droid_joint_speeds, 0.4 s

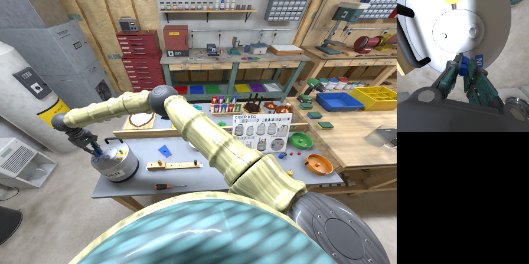R joints 92 -15 72 60 -79 -75 -155, 729 386 227, 1 0 -100, -76 65 0, 16. Torso joints 820. Base. Head -20 48. Camera 124 -26 867, 63 -23 -74, -34 -94 0

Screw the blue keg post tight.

[-0.16, 0.03, 0.24, 0.00, -0.28, -0.17, 0.00, 0.91, 0.002, 0.000, 0.000, 0.000, 0.00, 0.00]
